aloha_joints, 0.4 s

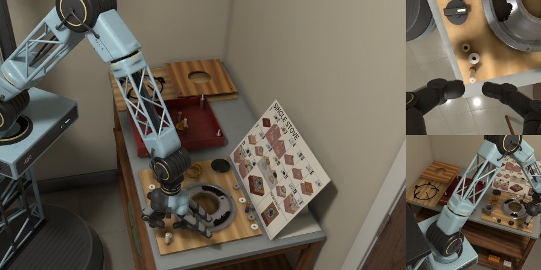R joints -11 35 -18 113 18 35 -40, 660 -33 93, 0 0 -100, 94 35 0, 23, tips 0 -24 157, 30 125 157, 0 22 160, -30 125 157. Torso joints 482. Base. Camera 999 -851 1247, -23 72 -65, 93 37 8
[-0.197, 0.614, -0.315, 1.974, 0.321, 0.605, -0.691, 0.15, 0.000, -0.024, 0.157, 0.030, 0.125, 0.157, 0.000, 0.022, 0.160, -0.030, 0.125, 0.157, 0.482, 0.000, 0.000, 0.000]

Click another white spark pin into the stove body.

[-0.190, 0.620, -0.322, 1.966, 0.313, 0.604, -0.691, 0.16, 0.000, -0.024, 0.158, 0.030, 0.125, 0.157, 0.000, 0.022, 0.160, -0.030, 0.124, 0.157, 0.482, 0.000, 0.000, 0.000]
